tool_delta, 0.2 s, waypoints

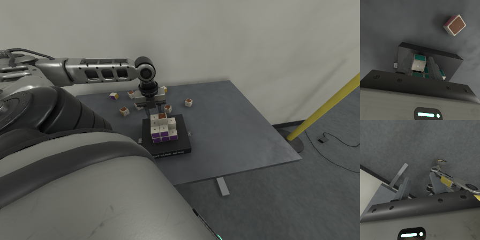R 441 236 -103, 0 100 0, -43 0 -90, 51. L -114 379 384, 0 100 0, 98 0 18, 39. Base. Head 46 47. Camera 1247, 0 73 68, 100 0 0

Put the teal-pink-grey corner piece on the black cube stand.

R500500500 L500500500500500500506 B500500500
